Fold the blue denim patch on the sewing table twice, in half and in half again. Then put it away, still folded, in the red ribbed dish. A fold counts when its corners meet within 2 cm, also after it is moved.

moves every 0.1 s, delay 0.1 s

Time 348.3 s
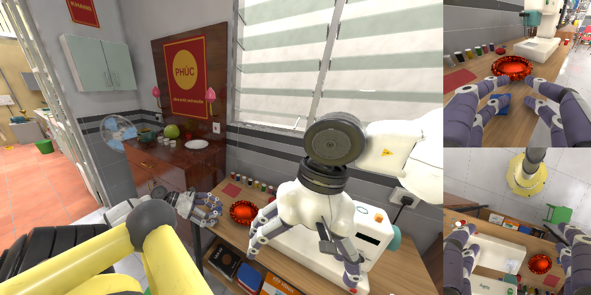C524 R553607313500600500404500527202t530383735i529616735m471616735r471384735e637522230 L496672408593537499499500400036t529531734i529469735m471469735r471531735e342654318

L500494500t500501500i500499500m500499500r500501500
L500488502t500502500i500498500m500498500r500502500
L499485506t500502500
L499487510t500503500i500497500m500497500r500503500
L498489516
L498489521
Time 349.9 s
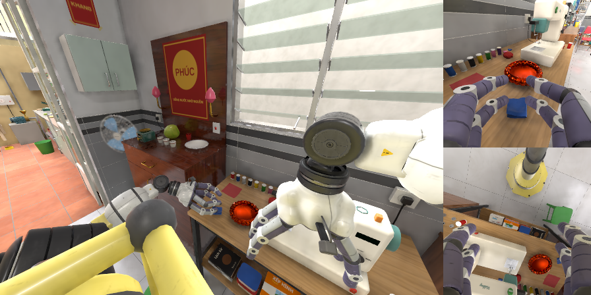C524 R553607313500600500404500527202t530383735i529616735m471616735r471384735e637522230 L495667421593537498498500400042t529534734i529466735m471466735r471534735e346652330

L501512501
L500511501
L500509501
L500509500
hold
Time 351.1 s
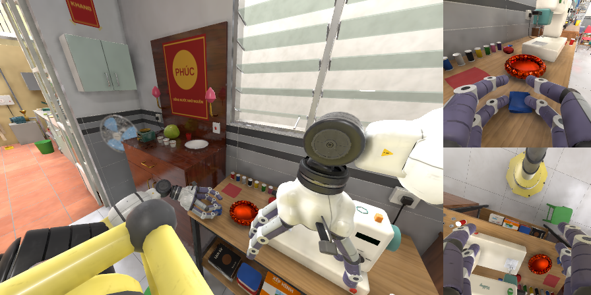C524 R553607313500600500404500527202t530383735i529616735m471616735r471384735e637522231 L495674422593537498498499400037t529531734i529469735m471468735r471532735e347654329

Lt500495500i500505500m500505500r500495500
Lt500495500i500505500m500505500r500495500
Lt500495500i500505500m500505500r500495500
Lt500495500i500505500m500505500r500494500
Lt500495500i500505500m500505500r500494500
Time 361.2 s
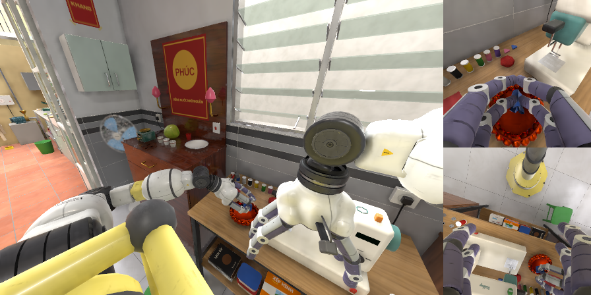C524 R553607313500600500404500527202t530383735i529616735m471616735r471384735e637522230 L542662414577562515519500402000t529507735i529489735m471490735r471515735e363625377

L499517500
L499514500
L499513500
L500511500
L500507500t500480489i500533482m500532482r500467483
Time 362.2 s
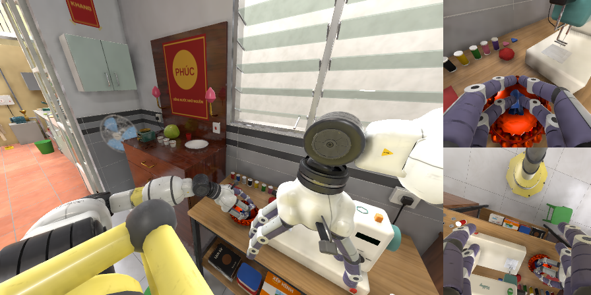C524 R553607313500600500404500527202t530383735i529616735m471616735r471384735e637522230 L542670414577562515519500402015t529521735i529480735m471479735r471521734e362628375

Lm500499500
L500499500
L500494500m500501500
L500487500r500499500
L500483500
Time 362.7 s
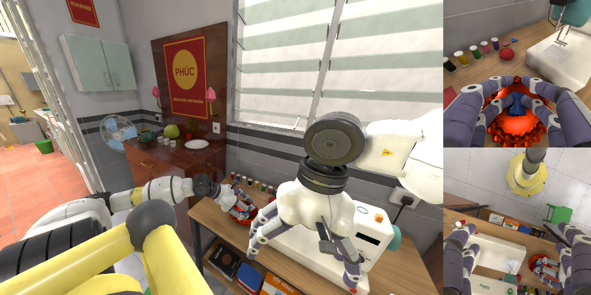C524 R553607313500600500404500527202t530383735i529616735m471616735r471384735e637522230 L542668414577562515519500402018t529522734i529479735m471478735r471523735e362627375

L500484500
L500490500
hold
hold
hold
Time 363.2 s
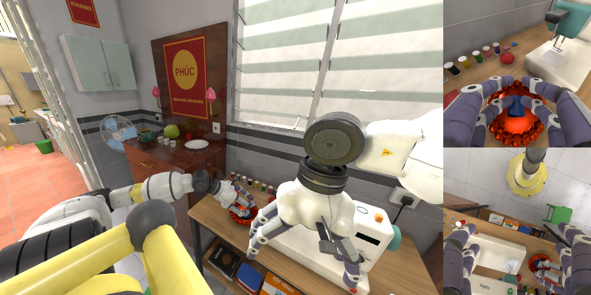C524 R553607313500600500404500527202t530383735i529616735m471616735r471384735e637522231 L542663414577562515519500402018t529522734i529479735m471478735r471522734e362625377

Lt500496500i500506500m500505500r500495500
hold
Lt500496500i500506500m500505500r500495500
Lt500496500i500506500m500505500r500495500
Lt500496500i500506500m500505500r500495500
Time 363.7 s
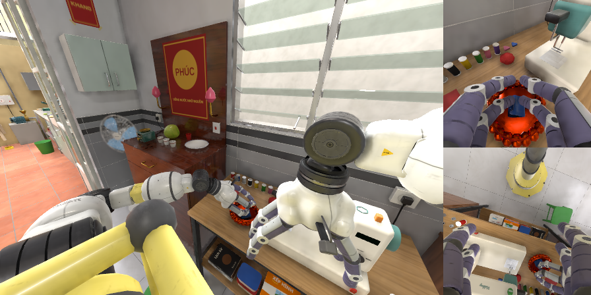C524 R553607313500600500404500527202t530383735i529616735m471616735r471384735e637522230 L542663414577562515519500402006t529517734i529485735m471484735r471516735e362625377

Lt500496501i500506500m500505500r500495500
Lt500496501m500505500r500495500
Lt500495500m500504500r500496500
L500503501t500495498i500507497m500507498r500494498
L500508502t500492496i500511495m500511495r500489495
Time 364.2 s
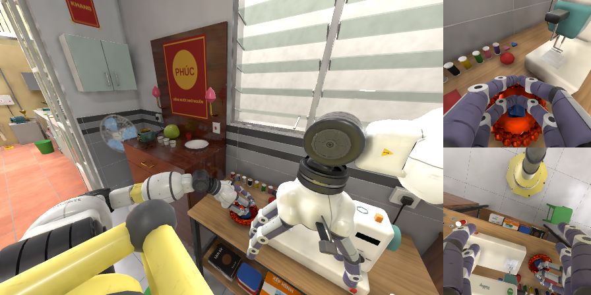C524 R553607313500600500404500527202t530383735i529616735m471616735r471384735e637522231 L542663414577562515519500402000t529512735i529489736m471489735r471511735e362625377

L500511503t500496498i500506497m500506497r500494497
L499511503r500494498
L499510501t500497499i500505498m500505498r500495498
L500509500i500505498m500505498
L500509500i500507498
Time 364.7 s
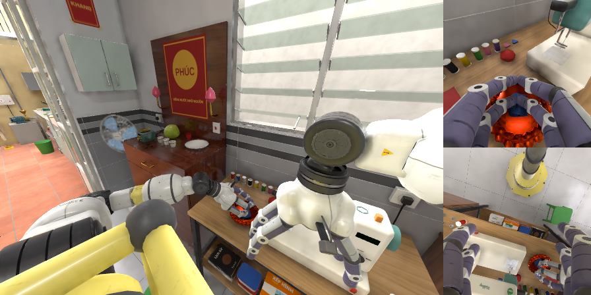C524 R553607313500600500404500527202t530383735i529616735m471616735r471384735e637522231 L542669415577562515519500402000t529511735i529490735m471489735r471511735e362627375

L500509500t500487494i500522491m500520491r500480491
L500507500t500476487i500537480m500535481r500465481
L500504500t500469483i500545473m500543474r500457474
Lt500470484m500543475r500458475
hold
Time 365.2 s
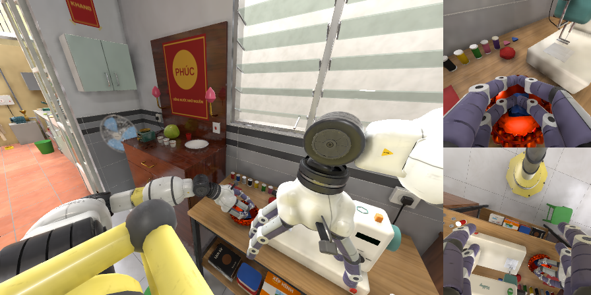C524 R553607313500600500404500527202t530383735i529616735m471616735r471384735e637522231 L542672415577562515519500402000t529510734i529492735m471491734r471509734e362629375

hold
L500493500t500474486i500539477m500538478r500462478
L500486500t500486493i500522488m500521489r500479489
L499482500t500507499i500493498m500494498r500506498
L499484500t500506501i500492500m500493501r500507501
L499486500t500516501i500481501m500482501r500518501
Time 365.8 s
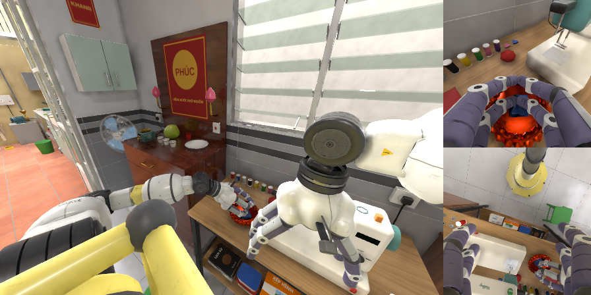C524 R553607313500600500404500527202t530383735i529616735m471616735r471384735e637522230 L541665415577562515519500402005t529516734i529486734m471485734r471515734e362625376

L499487499t500507501i500490502m500491502r500509502
L498489499t500514500i500484500m500485500r500515500
L497490499t500504500i500495500m500495500r500505500
L496490500t500511500i500488500m500488500r500512500
L496490499t500505500i500495500m500494500r500506500
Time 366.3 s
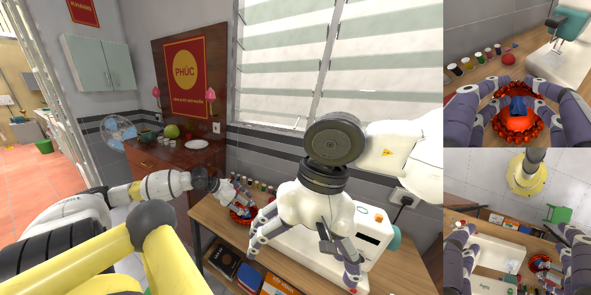C524 R553607313500600500404500527202t530383735i529616735m471616735r471384735e637522230 L540659414577562515519500402039t529533735i529468735m471468735r471532734e360621377

L496490499t500510500i500490500m500490500r500510500
L497491499
L497490500
L497491499
L498494500
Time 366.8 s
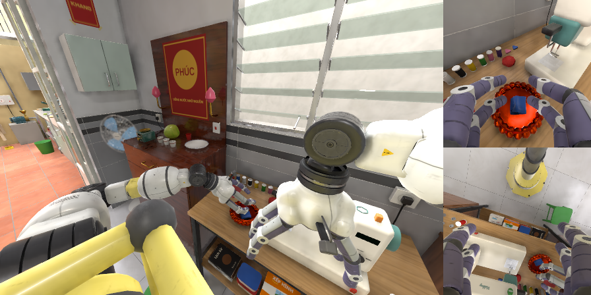C524 R553607313500600500404500527202t530383735i529616735m471616735r471384735e637522230 L538654414577562515519500402055t529540735i529460735m471460735r471540735e358618378

hold
hold
L500500500
L498497500t500506500i500494500m500494500r500506500
L489487498t500509500i500491500m500491500r500509500e490495494
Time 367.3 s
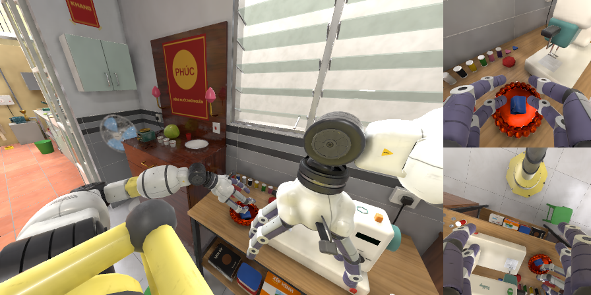C524 R553607313500600500404500527202t530383735i529616735m471616735r471384735e637522231 L538654414577562515519500402057t529542735i529459735m471459735r471541735e358617378

L479476496t500504500i500495500m500495500r500505500e483494488
L473471494t500508500i500491500m500491500r500509500e480496484
L473473494t500505500i500494500m500494500r500506500
L474475495t500510500i500490500m500490500r500510500
L474476495t500506500
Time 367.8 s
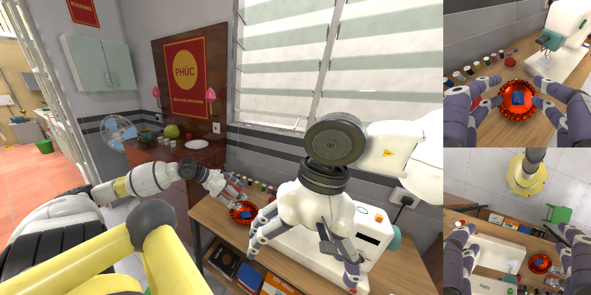C524 R553607313500600500404500527202t530383735i529616735m471616735r471384735e637522230 L525641412577562515519500402081t529554735i529447735m471447735r471553735e349618369

L474478494
L477480495
L486488497
hold
hold
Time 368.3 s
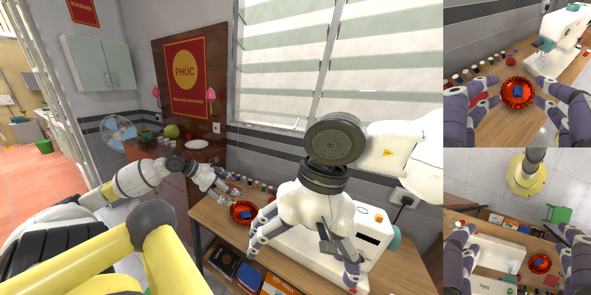C524 R553607313500600500404500527202t530383735i529616735m471616735r471384735e637522231 L516633410577562515519500402089t529557735i529443735m471443735r471557735e346623362

hold
hold
hold
hold
hold
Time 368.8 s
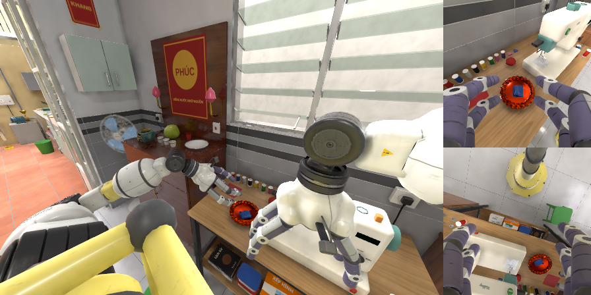C524 R553607313500600500404500527202t530383735i529616735m471616735r471384735e637522230 L516633410577562515519500402089t529557735i529443735m471443735r471557735e346623363

hold
hold
hold
hold
hold
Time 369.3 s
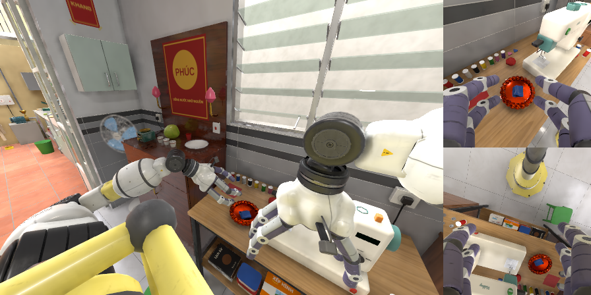C524 R553607313500600500404500527202t530383735i529616735m471616735r471384735e637522230 L516633410577562515519500402089t529557735i529443735m471443735r471557735e346623363

done
